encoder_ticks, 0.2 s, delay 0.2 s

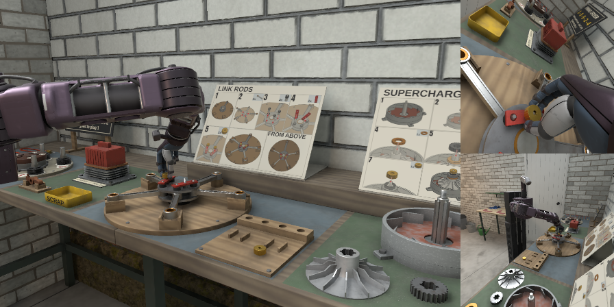R joints 98 35 -111 93 117 -41 -36, 509 -34 91, 0 -1 -100, 19 98 -1, 19, tips 12 23 104, 20 54 106, 5 55 105, -8 34 55, -18 32 50. Torso joints 634. Base. Camera -120 -917 384, 69 69 -22, 70 -71 -1
3165,2450,783,3104,3380,1579,1643,19,12,23,104,20,54,106,5,55,105,-8,34,55,-18,32,50,634,0,0,2048

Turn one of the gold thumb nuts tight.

3303,2422,601,3271,2893,1722,2497,3,15,41,99,18,44,102,5,46,101,-8,34,51,-17,32,47,634,0,0,2048
